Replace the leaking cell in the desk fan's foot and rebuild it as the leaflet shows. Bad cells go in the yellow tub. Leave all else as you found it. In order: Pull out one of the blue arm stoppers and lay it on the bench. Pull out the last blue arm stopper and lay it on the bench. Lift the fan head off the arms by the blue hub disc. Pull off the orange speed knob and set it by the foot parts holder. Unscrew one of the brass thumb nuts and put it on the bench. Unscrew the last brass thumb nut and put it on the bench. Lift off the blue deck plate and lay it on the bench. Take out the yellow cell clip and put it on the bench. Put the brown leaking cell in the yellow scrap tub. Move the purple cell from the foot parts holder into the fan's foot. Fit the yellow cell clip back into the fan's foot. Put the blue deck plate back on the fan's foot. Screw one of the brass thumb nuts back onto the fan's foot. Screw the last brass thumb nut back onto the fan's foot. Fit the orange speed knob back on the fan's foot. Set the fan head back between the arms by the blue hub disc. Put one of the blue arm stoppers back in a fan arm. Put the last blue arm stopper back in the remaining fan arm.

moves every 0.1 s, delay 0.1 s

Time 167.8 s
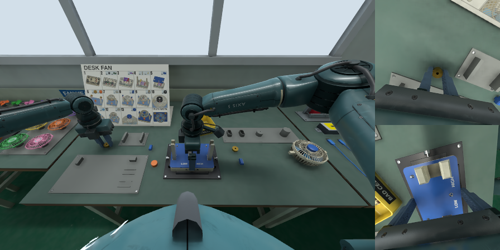C542 R503603321500600500500500400110e574527310 L410609339500600500598500518024e375541274 E500542

L500496500
L500489500
R500496500 L506478500
R500488500 L517468499
R500475500500498501460 L531466497
R501461500500496501460 L541472495e511488516
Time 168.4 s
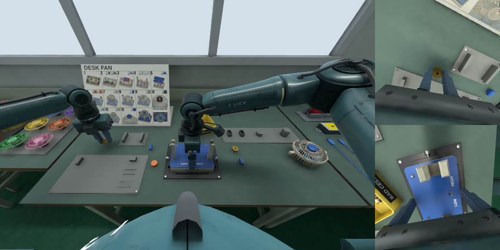C542 R503601321500600500500500400110e575525309 L414601339500600500598500518024e376538274 E500542

R506455501500491500460 L548480495
R512458503500486499460 L551485495
R522465505500482500460 L553488495
R532473508500481500461 L553491495
R542481510500481500500 L554493494e526492526
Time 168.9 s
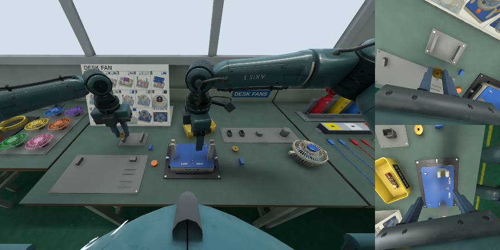C542 R508580323500600500519500402069e581517305 L438590336499600500598501518024e384534285 E500542

R549489512499482500500 L553494494500500499500
R552497513499482500500e538505480 L553494494
R553504514500482500500 L554494495
R548511512500481499500 L553495495
R542519510500481499500 L552496495
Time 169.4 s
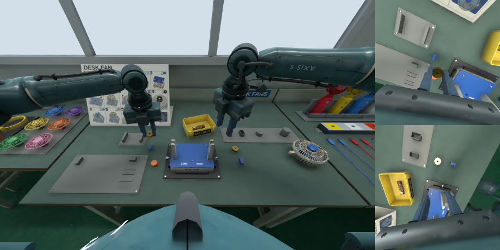C542 R533575329499600500551501414039e601519296 L467586333500600500598500518024e400531299 E500542

R532528508500481500500 L546499495
R524535507500481500500 L539502496e531497513
R516538505500483499500 L527506497
R509536503500486499500 L512509499
R503530501500490500500 L502509500
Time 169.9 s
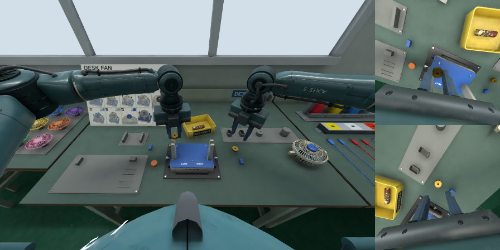C542 R549590334500600500576500436039e610528290 L489586331500600500598500518024e417530307 E500542

R501520500
R500511500
hold
R500501500 L500500500
hold
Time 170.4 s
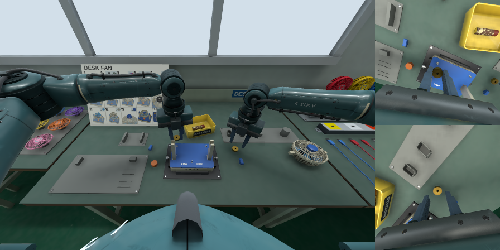C542 R550600334500600500582500443039e611533291 L489589331500600500598500518024e418531308 E500542

hold
L500507500
L500513501
L499517501
L500517502
L500515501
